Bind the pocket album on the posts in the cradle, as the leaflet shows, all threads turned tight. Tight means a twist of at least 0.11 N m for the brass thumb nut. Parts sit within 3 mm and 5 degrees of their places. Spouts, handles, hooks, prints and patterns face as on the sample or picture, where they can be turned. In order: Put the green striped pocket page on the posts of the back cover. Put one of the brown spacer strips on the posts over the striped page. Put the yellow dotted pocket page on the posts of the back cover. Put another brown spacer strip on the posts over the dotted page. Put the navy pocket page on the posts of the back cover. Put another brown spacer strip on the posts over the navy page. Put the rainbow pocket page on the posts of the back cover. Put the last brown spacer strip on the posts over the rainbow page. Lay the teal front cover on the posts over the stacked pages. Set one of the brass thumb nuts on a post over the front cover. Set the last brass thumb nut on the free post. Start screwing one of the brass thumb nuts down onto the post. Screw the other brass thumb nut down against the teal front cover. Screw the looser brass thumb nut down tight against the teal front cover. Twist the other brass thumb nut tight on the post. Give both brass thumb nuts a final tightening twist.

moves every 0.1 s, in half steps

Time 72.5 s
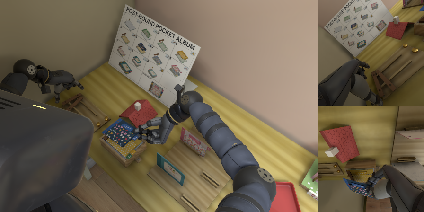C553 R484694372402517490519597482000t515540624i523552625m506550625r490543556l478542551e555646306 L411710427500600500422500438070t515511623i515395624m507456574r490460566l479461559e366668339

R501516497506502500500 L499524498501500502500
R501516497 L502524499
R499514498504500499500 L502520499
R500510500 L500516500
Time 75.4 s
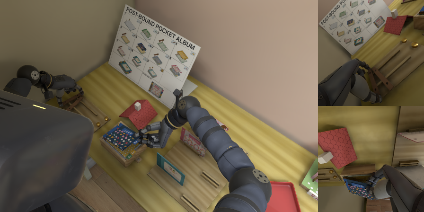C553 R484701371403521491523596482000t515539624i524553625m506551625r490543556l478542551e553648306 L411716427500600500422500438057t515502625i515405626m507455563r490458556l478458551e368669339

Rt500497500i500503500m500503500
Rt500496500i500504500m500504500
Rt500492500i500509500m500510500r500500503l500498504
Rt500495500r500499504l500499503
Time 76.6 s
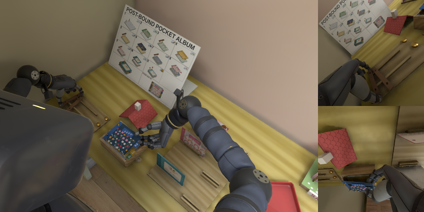C553 R485701372403521491523596482017t515531624i524563625m506563626r490541565l478540558e553648306 L411716427500600500422500438057t515502625i515405626m507455563r490458556l478458551e368669339

R516502509
R516502509r500500501l500499501 L500494500
R518502508 L501486497
R518502508 L507480491500498500500
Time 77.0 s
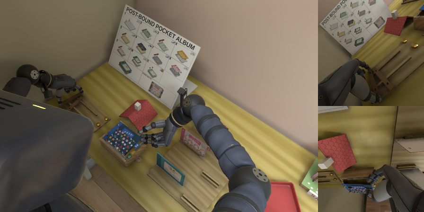C553 R489701374403521491523596482017t515531624i524563625m506562625r490540566l479539560e553648307 L411715427500600500422500438057t515502625i515405626m507455563r490458556l478458551e367669339

R516502509502500499500t500498500i500501500m500502500 L517478483
R515492507503500497500e508486504 L530482472500496500500
R517482507506498494500 L541484462
R517478500515494488500 L546486458500496500500
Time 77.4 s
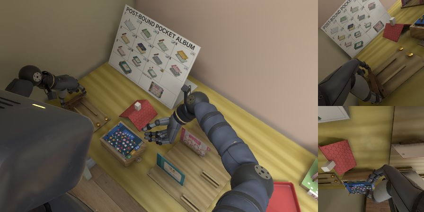C553 R492700376403524490525596485020t515529624i524564625m506564625r490540566l479539560e554645308 L417711421500600500423500436057t515502625i515405626m507455563r490458556l478458551e367670335

R518480496521492482500 L546486458
R523480492523490477500 L544486457499498498500t499485501i501514501r500499500e513518476
R528480490523490477500 L545486458499496498500
R536478487524490479500 L545486458
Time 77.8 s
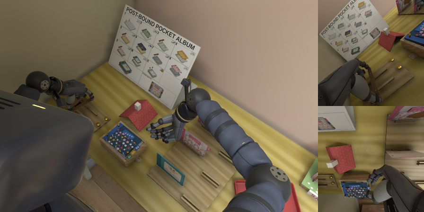C553 R497696374409540489540591503020t515529624i524564625m506564625r490540566l479539560e562640304 L427708412500600500425500434057t514502625i515405626m507455563r490457556l478458551e369674330

R541476485524490479500 L545486458500498500500
R550474484523490477500 L545486458500498500500
R553476481523490477500 L545486458498496501500
R555476480523488477500e542466464 L545486458
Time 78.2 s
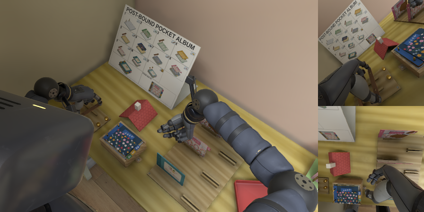C553 R506692371417555491553583520020t515529624i524564625m506564625r490540566l479539560e571634297 L436705404500600500426500433057t514502625i515405626m507455563r490457556l478458551e372676327

R558476479522488477500e541466460 L545486458500498500500
R560478478522490479500e538474452 L545486458500498500500t501485501
R560482478524490479500e535478449 L545486458500496500500
R560488476523490477500e532480448 L546486456
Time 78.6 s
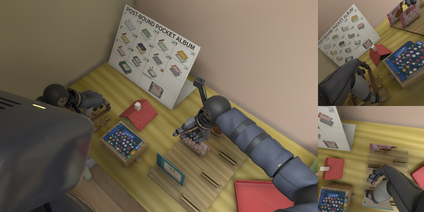C553 R521687366430571497564565540020t515529624i524564625m506564625r490540566l479539560e579628287 L447702394500600500428500431057t514502625i515405626m507455563r490457556l478458551e377679324

R560490478523490477500e530480447 L546488458500496500500
R558494479524490479500 L545488458500496500500
R555500480524490479500 L543490459500496500500t502485501
R550510480523490477500 L536494466500496500500
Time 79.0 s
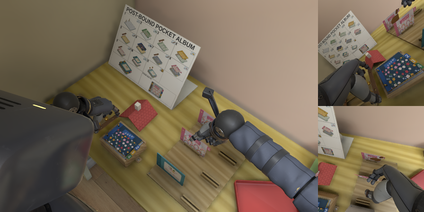C553 R533686362441581505570548554020t515529624i524564625m506564625r490540566l479539560e585625275 L455699386500600500430500429056t514502625i515405626m507455563r490457556l478458551e383683321

R546514481523490477500 L527498475500496500500
R541522483523490477500 L514500486500496500500
R535530485524490479500
R526540489524490479500
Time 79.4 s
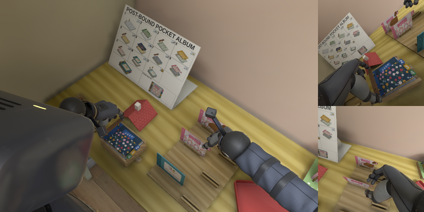C553 R543690359455588516571524566020t515529624i524564625m506564625r490540566l479539560e587627265 L460699381500600501432500427056t515502625i515405626m507455563r490457556l478458551e386684319

R517546489522490479500
R510542492519492481500
R509532495516494486500
R504516499 L500500500
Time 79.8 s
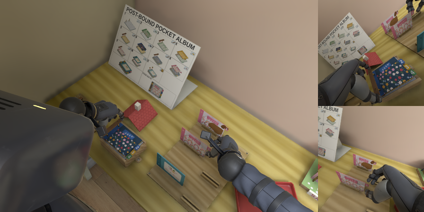C553 R547700357467590528568502573020t515529624i524564625m506564625r490540566l479539560e586632259 L460699381500600500432500427056t515502625i515405626m507455563r490457556l478458551e386684319

R502504499503500497500
R500500500
hold
R498500501
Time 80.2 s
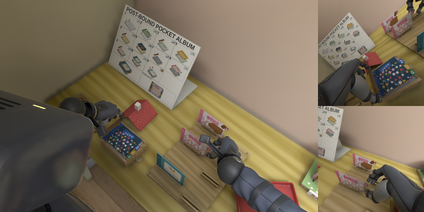C553 R548701357469590529568500573020t515529624i524564625m506564625r490540566l479539560e586633259 L460699381500600500432500427056t515502625i515405626m507455563r490457556l478458551e386684319

R495506504 L502504499
R491512510e497504516 L502506499
R484518514 L500508500501500502500
R483520517 L500508500
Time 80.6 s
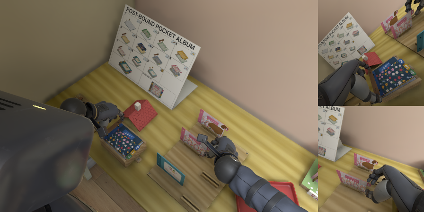C553 R546703359469590529568500573020t515529624i524564625m506564625r490540566l479539560e585634262 L460700381499600501432500427056t515502625i515405626m507455563r490457556l478458551e386684319

R484518514 L500508500
R487512511t500504500i500495500m500496500 L502506499
R493506505t500505500m500495500 L501506502
Ri500494500m500495500
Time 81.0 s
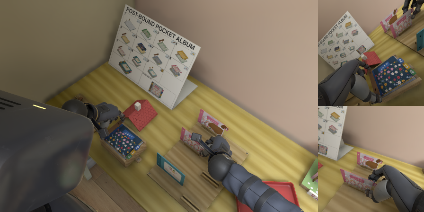C553 R543706361469590529568500573014t515532624i524561626m506562626r490540566l479539560e583637265 L461702381499600501432500427056t515502625i515405626m507455563r490457556l478458551e386684319

R500500500t500504500i500494500m500495500 L498502501
Rt500504500i500494500m500495500 L498504501
Rt500504500i500494500m500495500 L497504499
Rt500504500i500495499m500494499 L499504498
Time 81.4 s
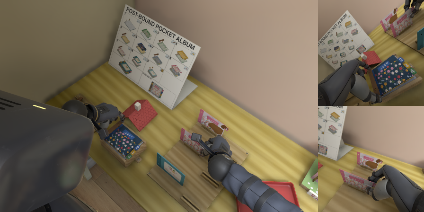C553 R543706361469590529568500573005t515536624i524555626m506556626r490540566l479539560e583637265 L460702381499600501432500427056t515502625i515405626m507455563r490457556l478458551e386684318

Rt500501500m500497500 L501506497
Rt500505498i499497498m500498498r500500499l500501499 L502508499
Rt501512496i498495498m500497498r500500497l501500498 L503508501
Rt502516495i498494498m500495497l501500497 L501508502
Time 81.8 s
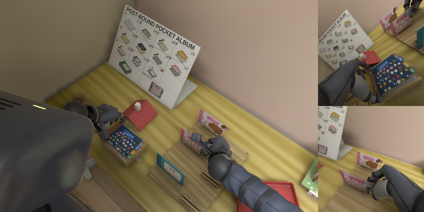C553 R543706361469590529568500573001t515537624i524552625m506554625r490540565l479539559e583637265 L461704381499600501432500427056t515502625i515405626m507455563r490457556l478458551e386684317

Rt502514495r500500497l501501497 L498508501
Ri498492497m499493497r500500497l501500497 L496508501
Rr500500497l501500498 L498504501
Rr500500497l500500498 L501502497
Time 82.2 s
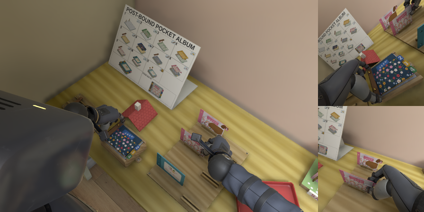C553 R543706361469590529568500573000t515538624i524552625m506553625r490540561l479539555e583637265 L460705382499600501432500427056t515502625i515405626m507455563r490457556l478458551e385684317

Rm500494497r500500497l500500498 L501500497
hold
Rt502514495r500501497l500501498
hold
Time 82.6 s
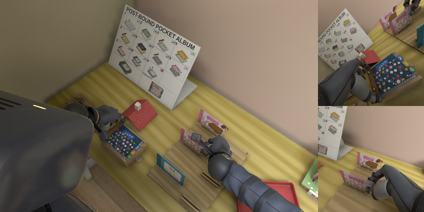C553 R543706361469590529568500573000t515538624i524552625m507553625r490540559l479539553e583637265 L460705381499600501432500427056t515502625i515405626m507455563r490457556l478458551e385684317

R500498500 Lt500489501i500510501
R500488500 Lt500496501i500503501
R500476500498500501500r499501499l500501499 Lt500501500i500499500
R498468501493502505500 Lt500502500i500498500
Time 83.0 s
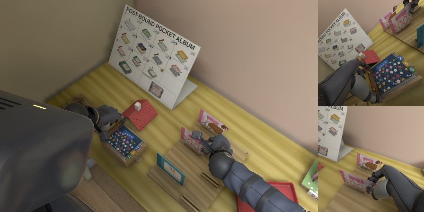C553 R543704361468591529568501573000t515538624i524552625m507553625r490541557l479541552e584636265 L460705381499600501432500427058t515503625i515404626m507455563r490457556l478458551e385684317

R494466502486502509500 L500498500t500503500i500497500
R491468505479502514500 L500490500t500504500i500496500
R486470507474504518500e504464535 L500482500t500504500i500496500m500501504r500501502l500501503
R479472506471504521500 L497474503m500500506r500502506
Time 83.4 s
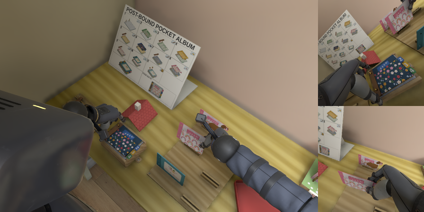C553 R540696362458590515569520570000t515538624i524552625m507553625r490542556l478541551e585630270 L460703381499600501432500427065t515508624i515399625m507456565r490458557l478459552e386684318

R472474506471504521500 L491470510497498499500t500502500i500499500m500500506r500501505l501502506
R464474507471504519500 L473480525495494493500m500500506r500501503
R460474508471504519500 L454494538493492492500m500501505r500500502l500500503
R454474508471504521500 L442506546493494492500m500501504r500500502l500500502e472490506
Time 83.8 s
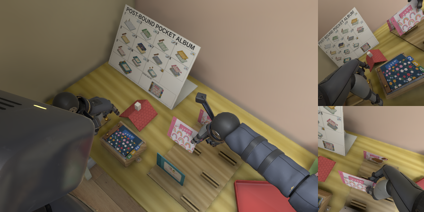C553 R532690363445584497566545560000t515538624i524552625m507553625r490542556l478541551e584626279 L454699387503600497435500424067t515509624i515398625m507456572r490459562l479460557e383683320

R448478508471504521500 L443508548495496493500r500500502l500500502
R445480507471504521500 L445510548496496495500r500500502
R443482508471504519500 L445510548497496497500r500500502
R441486508473504518500 L445512548499494496500l500500501
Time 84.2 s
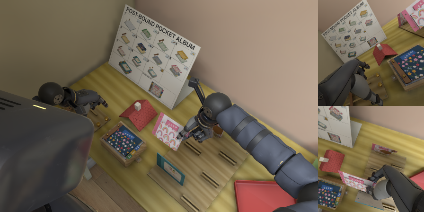C553 R521686364435574484560564548000t515538624i524552625m507553625r490542556l478541551e579626290 L443701396507600494437500422067t515509624i515398625m507456574r490459564l479460559e377680322

R439488509473504520500e471500549 L445512548498494494500r500501501
R439492507471506521500 L444512546496496495500r500501501
R439494507471506519500 L446512545497496497500
R439500507473504520500 L447514547497496497500
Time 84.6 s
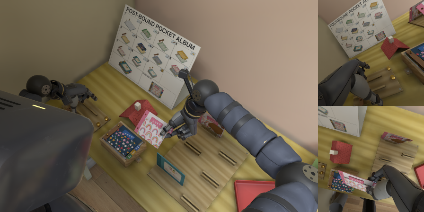C553 R507683365424559473551581530000t515538624i524552625m507553625r490542556l478541551e572627300 L431704406511599492440500420067t515509624i515398625m507456574r490460566l478461559e372677325

R441502507473504520500 L445512548496496495500
R443506506473504520500 L445512548496496495500
R443512506473504518500 L448512544496494495500e497492520
R445518507471504519500 L458512536498494494500
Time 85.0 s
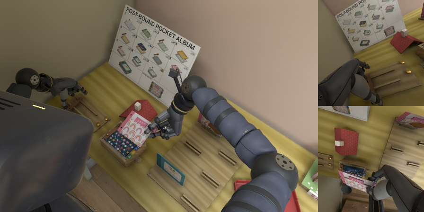C553 R492684366415538464537593509000t515538624i524552625m507553625r490542556l478541551e562633308 L418707418516598489443500418067t515509624i515398625m507456574r490460566l478460559e370674330

R449524506471506521500 L468508529499496496500
R455530504473506520500 L482504515
R461534503475504520500
R469530503478504516500 L501500497500500500500
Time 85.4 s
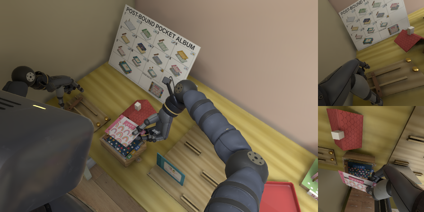C553 R483690367409516462522597488000t515538624i524552625m507553625r490542556l478541551e550640314 L415708420517598489444500417067t515509624i515398625m507456574r490460566l478460559e370674332

R479522501483502511500
R489512500491502505500 L500500500
R496504499
R499500498500500500500
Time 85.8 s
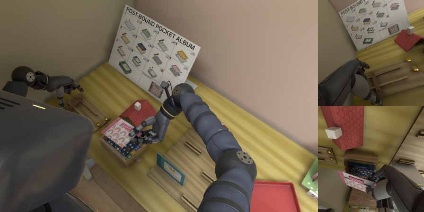C553 R480692367408511462519597482000t515538624i524552625m507553625r490542556l478541551e545643315 L415708420517598489444500417067t515509624i515398625m507456574r490460566l478460559e370674332

hold
R500500500 Lt500503499i500497499
R500504500 L500506500
R502510499500502500500 L500512500i500497499
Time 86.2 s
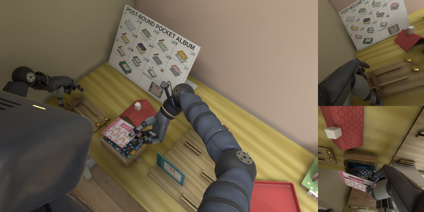C553 R480693367408511462519597482000t515538624i524552625m507553625r490542556l478541551e545643315 L415709421517598489444500417070t515512623i515395624m507456574r490460566l478460559e370674332

R502516499 L501520497
R502518499498502501500 L501524497
R502514499498502501500 L500524500
R502512499 L500522500
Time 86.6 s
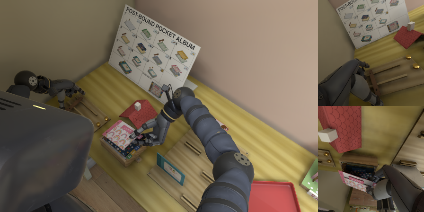C553 R481696367408510463518596481000t515538624i524552625m507553625r490542556l478541551e544645315 L415714420517598489444500417071t515512623i515394624m507456574r490460566l478460559e371674331

R502510499 L500516500
R499510498t503515495i498494498r500501499 L500512500t500491501i500504501
R499508498 Lt500485502i500511502
Lt500486501i500512501
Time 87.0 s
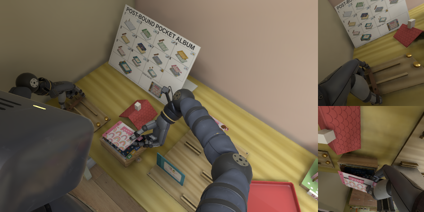C553 R481698367408510463518596481000t516538624i524553626m507553625r490543556l478541551e543646315 L415716420517598489444500417058t515502624i515402625m507456574r490460566l478460559e371675331

R503502501 Lt500494500i500507500
R503502501t502514495i498492497 Lt500498500i500503501
Lt500492501i500508502m500500499r500500498l501500499
R497500499 Lt500486502i500514503m500500497r500500497l501500497
